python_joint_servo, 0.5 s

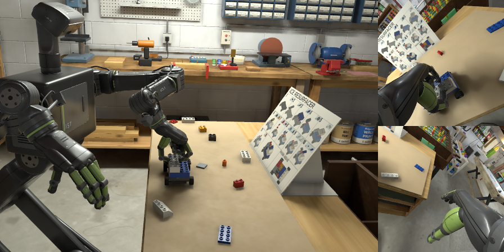R joints 95 100 -67 123 -91 80 -156, 355 -421 188, 0 0 -100, 100 0 0, 96, tips 15 -12 123, 21 106 124, 4 106 125, -13 107 122, -28 104 102. L joints 96 14 -93 110 61 -101 111, 446 -3 82, 0 0 -100, -95 -30 0, 14, tips 18 -26 107, 18 -66 108, 6 -45 65, -10 -42 57, -22 -41 52. Torso joints 322. Base. Camera 710 -975 563, -21 92 -33, 97 24 5
right.servo_j([1.656, 1.747, -1.177, 2.153, -1.581, 1.388, -2.716])
right.gripper.move(0.096)
right.move_thumb(0.015, -0.012, 0.123)
right.move_index(0.021, 0.106, 0.124)
right.move_middle(0.004, 0.106, 0.125)
right.move_ring(-0.013, 0.107, 0.122)
right.move_little(-0.028, 0.104, 0.102)
left.servo_j([1.682, 0.237, -1.621, 1.913, 1.070, -1.761, 1.939])
left.gripper.move(0.014)
left.move_thumb(0.018, -0.026, 0.107)
left.move_index(0.018, -0.066, 0.108)
left.move_middle(0.006, -0.045, 0.065)
left.move_ring(-0.010, -0.042, 0.057)
left.move_little(-0.022, -0.041, 0.052)
torso.move(0.322)
base.move(0.000, 0.000, 0.000)

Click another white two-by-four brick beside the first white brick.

right.servo_j([1.656, 1.747, -1.178, 2.154, -1.582, 1.386, -2.716])
left.servo_j([1.715, 0.245, -1.617, 1.909, 1.101, -1.756, 1.927])
left.move_thumb(0.017, -0.027, 0.106)
left.move_index(0.017, -0.067, 0.108)
left.move_middle(0.006, -0.044, 0.073)
left.move_ring(-0.010, -0.041, 0.063)
left.move_little(-0.022, -0.039, 0.057)
